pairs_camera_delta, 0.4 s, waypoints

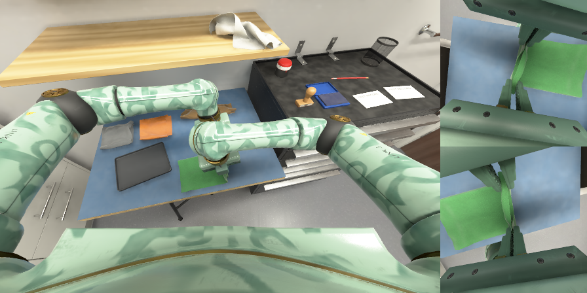R 13 73 503, 16 42 89, 96 -27 -4, 3. L -2 -5 550, 22 65 73, -96 26 5, 10. Base. Head 0 58. Camera 1365, 0 -53 -85

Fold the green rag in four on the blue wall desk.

R: position x=-28 y=+1 z=-10 rotation rx=+0.9 ry=+2.0 rz=-1.3 grip=+2 | L: position x=-27 y=+3 z=-7 rotation rx=-0.8 ry=+2.0 rz=-1.3 grip=-5 | base forward=+0 left=+0 turn_left=+0.0
